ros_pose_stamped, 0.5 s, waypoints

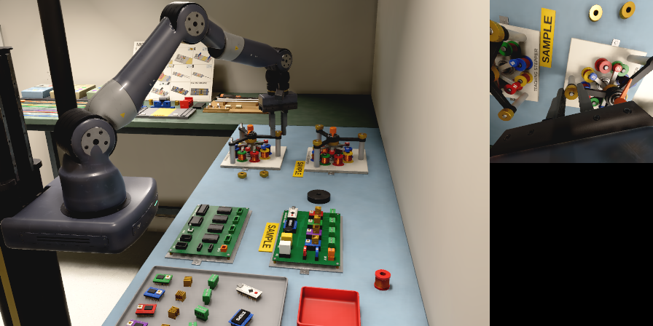R 470 439 92, 1 0 -100, -91 -41 -1, 24. Base. Camera 570 -952 540, -14 92 -37, 99 14 -3
pose: {position: {x: 0.4702, y: 0.4390, z: 0.0924}, orientation: {x: -0.838, y: 0.545, z: -0.002, w: 0.002}}
gripper: {position: 0.0242}
base: {forward: 0.0000, left: 0.0000, turn_left: 0.000}

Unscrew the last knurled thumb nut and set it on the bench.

pose: {position: {x: 0.4695, y: 0.4398, z: 0.0933}, orientation: {x: -1.000, y: -0.016, z: -0.001, w: -0.001}}
gripper: {position: 0.0002}
base: {forward: 0.0000, left: 0.0001, turn_left: 0.000}
